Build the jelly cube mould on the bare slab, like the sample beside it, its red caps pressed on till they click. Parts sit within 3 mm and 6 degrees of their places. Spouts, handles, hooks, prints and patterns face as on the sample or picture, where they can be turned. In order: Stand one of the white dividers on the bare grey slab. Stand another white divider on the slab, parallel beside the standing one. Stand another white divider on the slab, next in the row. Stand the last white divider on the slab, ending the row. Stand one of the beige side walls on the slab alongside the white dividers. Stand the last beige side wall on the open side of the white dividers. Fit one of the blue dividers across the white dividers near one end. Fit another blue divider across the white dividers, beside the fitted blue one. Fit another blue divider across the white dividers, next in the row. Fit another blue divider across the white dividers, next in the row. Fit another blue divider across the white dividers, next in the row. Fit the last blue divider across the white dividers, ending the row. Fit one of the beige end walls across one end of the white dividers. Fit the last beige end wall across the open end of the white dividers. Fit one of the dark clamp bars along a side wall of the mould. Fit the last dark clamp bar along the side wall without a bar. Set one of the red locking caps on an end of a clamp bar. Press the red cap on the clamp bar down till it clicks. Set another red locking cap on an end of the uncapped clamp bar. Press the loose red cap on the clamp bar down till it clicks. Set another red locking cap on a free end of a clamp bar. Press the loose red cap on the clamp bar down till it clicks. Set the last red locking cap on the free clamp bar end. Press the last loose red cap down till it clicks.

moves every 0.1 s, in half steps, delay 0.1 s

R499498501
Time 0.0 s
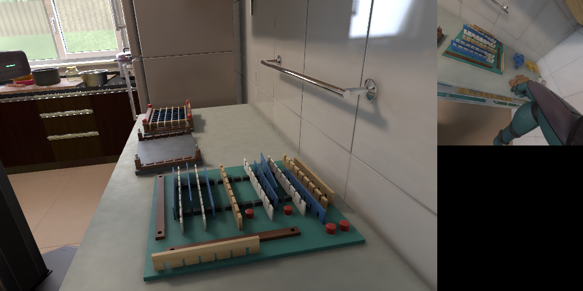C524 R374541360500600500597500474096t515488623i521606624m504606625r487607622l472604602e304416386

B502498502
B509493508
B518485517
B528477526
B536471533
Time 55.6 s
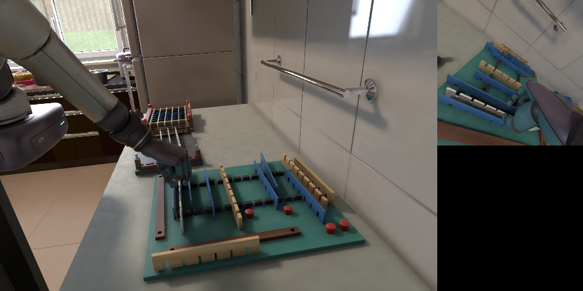C524 R468591403508600501600492503008t515531624i515563625m507543574r490540566l479539560e426479337

hold
hold
R503504500497500514500t500504500i500495500
R506508500493500527500
R511510503494500538500i500495500
R513508504494500541500t500501500i500497499
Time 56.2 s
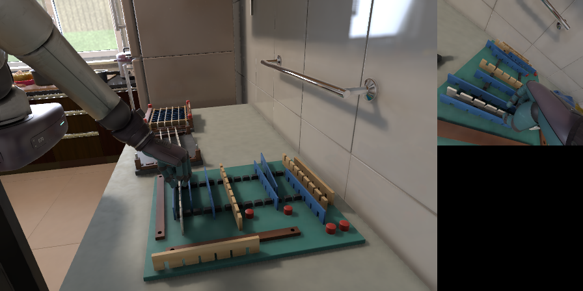C524 R468591403503600500600497503004t515533624i515560626m507543574r490540566l479539560e427476340

R511502505496500530500t500505499i501493498m500500498r500500498l500500498
Rt500501500i500498500m499500500r501500500l501500500
Rt501504499i501495499m500500499r500500499l500500499
Rt500497501i500503501m500500501r500500501l500500501
Rt500499501
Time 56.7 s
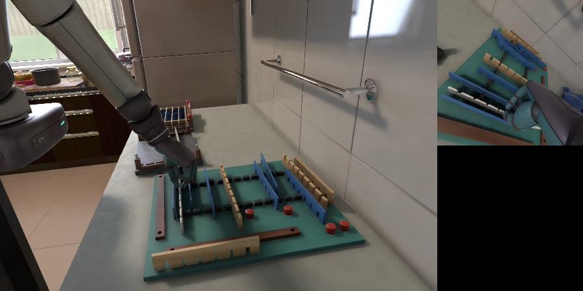C524 R469592403484599497599516503000t515537624i516554625m506543573r490540565l479539559e430467351

Ri499504501
hold
hold
R497502500e503508494
R497506500500502500500e504510493
R499510499e507514493
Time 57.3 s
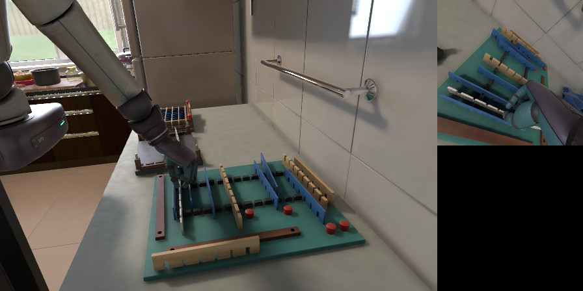C524 R470592403484599497599516503000t515536625i516557625m506543574r490540566l478539560e430467351

R499512499e507514496
R500508500500500500500e506510497
Re504506499
hold
R497500500
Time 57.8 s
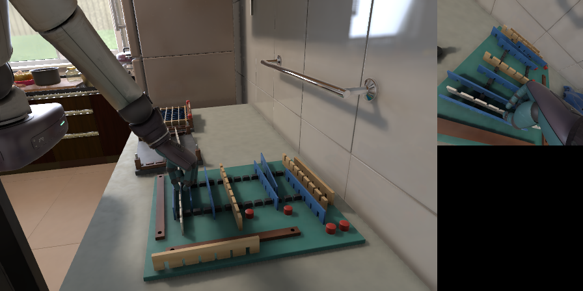C524 R470594403484599497599516502000t515536625i516557625m506543574r490540566l478539560e431469350

hold
hold
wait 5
R497502500
hold
hold
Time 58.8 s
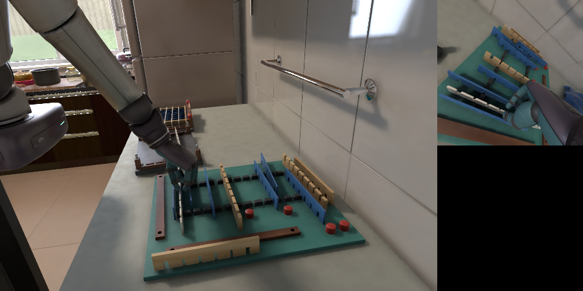C524 R469595403484599497599516502000t515536625i516557625m506543574r490540566l478539560e431470350

hold
hold
R506500500
R510500501
R510498501
R507496501
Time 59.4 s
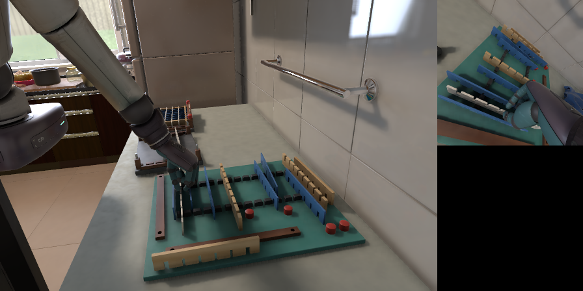C524 R470595403484599497599516502000t515536625i516557625m506543574r490540566l478539560e432470350

hold
R500496500
hold
hold
hold
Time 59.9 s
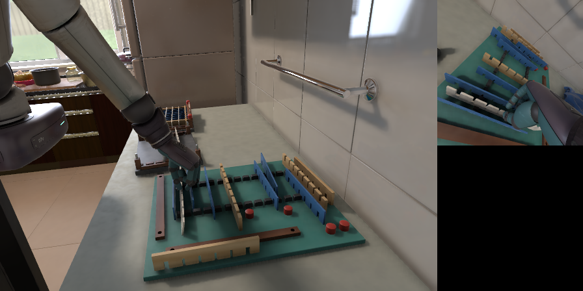C524 R471594403484599497599516502000t515536625i516557625m506543574r490540566l478539560e432469351

hold
hold
R493500499501500496500
R487500499501500487500
R484500499503500483500
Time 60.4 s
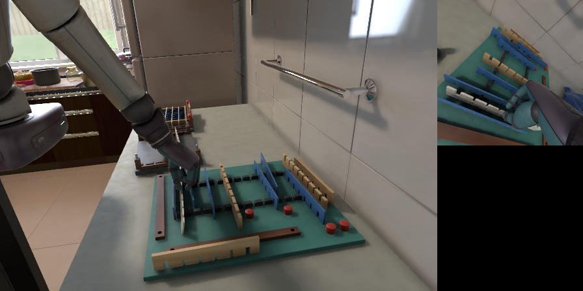C524 R471594403485599497599515502000t515536625i516557625m506543574r490540566l478539560e432469350

R486504500503500486500
R493508499
R496514501501500496500
R499514499
R497510500
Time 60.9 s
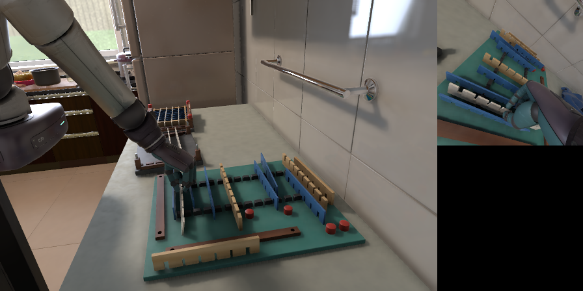C524 R469596403492600498600508502000t515536625i516557625m506543574r490540566l478539560e431474346

R497506500
hold
hold
hold
Rt500506500i501495500
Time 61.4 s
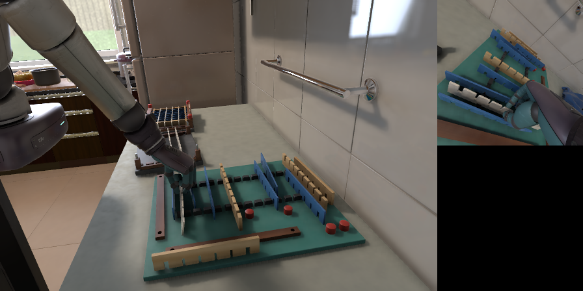C524 R469597403492600498600508502000t515536625i516557625m506543574r490540566l478539560e432476345

hold
Rt500506500i501494500
Rt500504499i500497499
Rt501508497i501492497m500500498r500500498l501500498
Rt501509496i501492496m500500497r500500497
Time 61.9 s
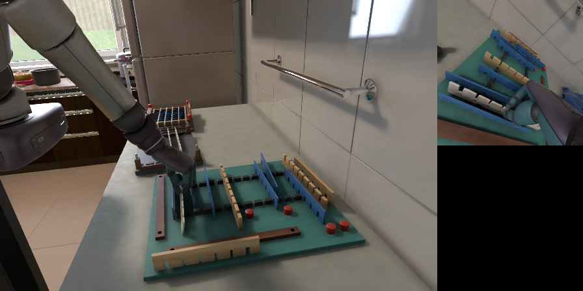C524 R469597403492600498600508502000t515539625i516554626m506543574r490540566l478539559e432476345

Rt501510497i502490497m500500497l501500497
R500498500t501510497m500500497r500500497
Rm500500497r500500497l500500498
Rm500500497r500500497l500500498
hold
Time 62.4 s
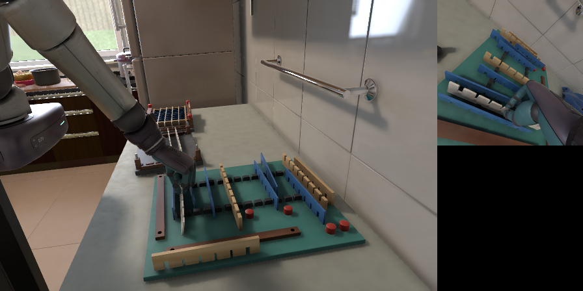C524 R469597403492600498600508502000t515539625i517553626m506543569r490540561l479539556e432476345

Rm500500497r500501497l501501498
hold
Rm500500497l500501498
hold
Rm500501498r500501499l501500501
Rt501508498
hold
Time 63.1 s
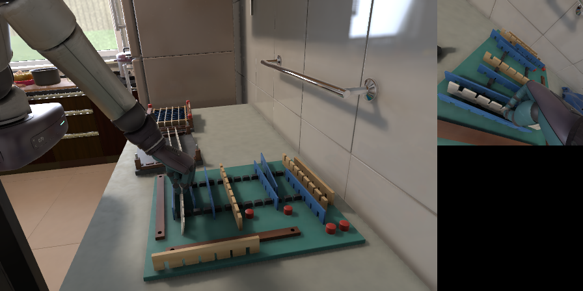C524 R469597403492600498600508502000t515539625i517553626m506544564r491541558l479541553e432476345

Rt501509497l501500502
Ri501492497
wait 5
R497478500e487482502
R497454500e473456508
R496418504e452416523
R492394514e437388542
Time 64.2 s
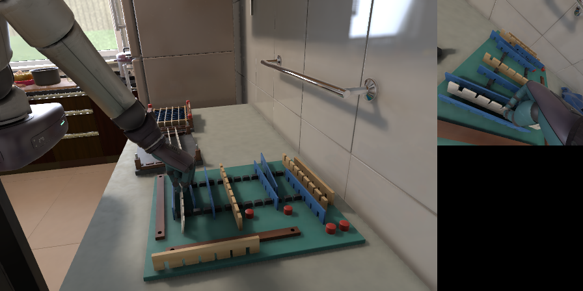C524 R469595403492600498600508502000t515539625i517553626m506545564r491541558l480541555e431474345

R478392543500498497500
R462410577501498496500
R445442608503496494500e510460568
R438470627501496493500e545494571
R434486634501496493500e571518579
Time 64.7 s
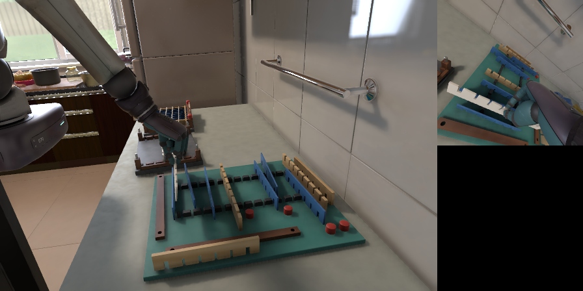C524 R465577412494600499600506503000t515539625i517553626m506545564r491541558l480541555e423457355

R431496637501496493500e581530595
R431498637501496493500e581534609
R430498638501496493500e577538625
R430498638503496491500e569540636
R430498638503496491500e557540645
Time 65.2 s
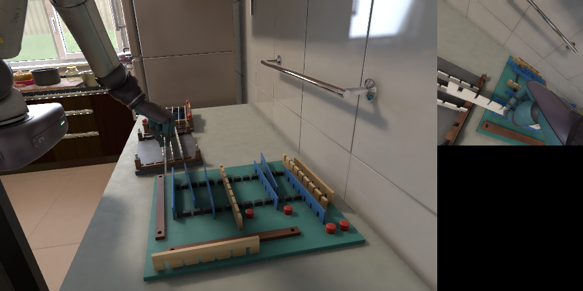C524 R453576438499600499600501506000t515539625i517553626m506545564r491541558l480541555e437461373

R430500638503496491500e545542652
R431498637501496493500e531542652
R433498630503496494500
R438498621503496494500
R444504607503496494500
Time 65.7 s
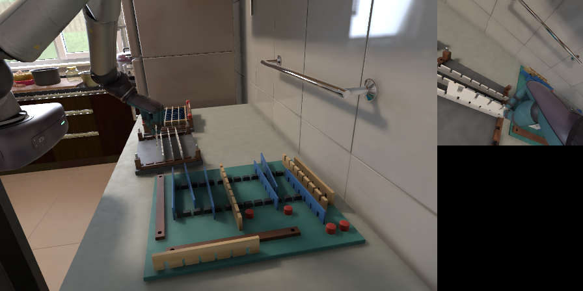C524 R441576465504600500600496508000t515539625i517553626m506545564r491541558l480541555e446469401

R451510594
R460524573501498496500
R473536551e498546574
R482542530e504548554
R492540514
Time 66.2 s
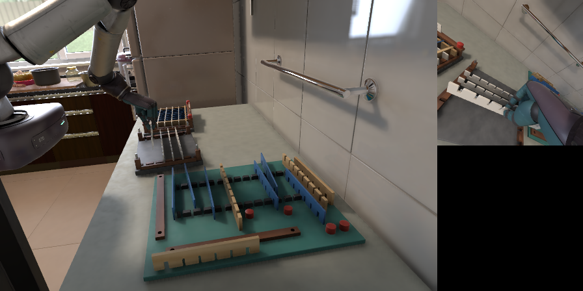C524 R432579483507600501599493510000t515539625i517553626m506545564r491541558l480541555e445476422

R496528504
R497516500
hold
hold
hold
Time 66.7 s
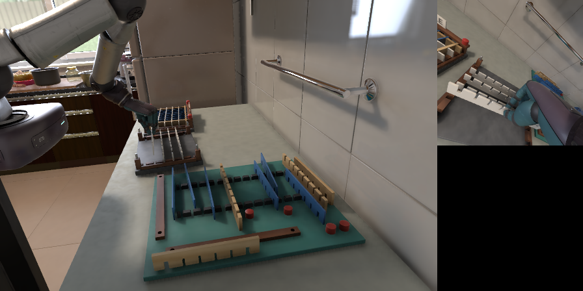C524 R432584485507600501599493510000t515539625i517553626m506545564r491541558l480541555e446481426

hold
hold
hold
hold
R499498496
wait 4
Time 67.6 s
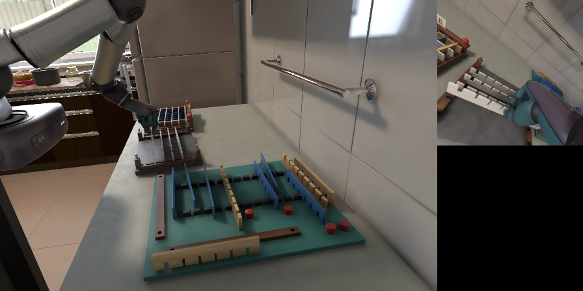C524 R432584485507600501599493510000t515539625i517553626m506545564r491541558l480541555e446481426

R499500499499500499500
R499506499
R497510497499500496500
R497514497499500496500
R497514497497500494500
R497514497
